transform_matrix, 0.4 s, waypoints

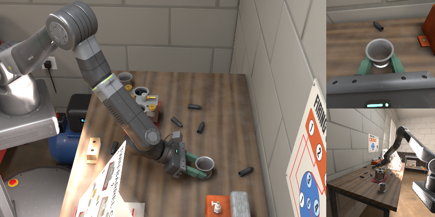R 540 -518 26, 78 -32 -53, -38 -92 0, 42. Base. Camera 116 -1260 1028, 28 69 -67, 93 -37 0
matrix: 0.490 -0.380 0.784 0.540 -0.202 -0.925 -0.322 -0.518 0.848 -0.001 -0.530 0.026; gripper: 0.042
base: 0.000 0.000 0.000

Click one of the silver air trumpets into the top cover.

matrix: 0.491 -0.380 0.784 0.539 -0.203 -0.925 -0.322 -0.519 0.848 -0.001 -0.531 0.025; gripper: 0.032
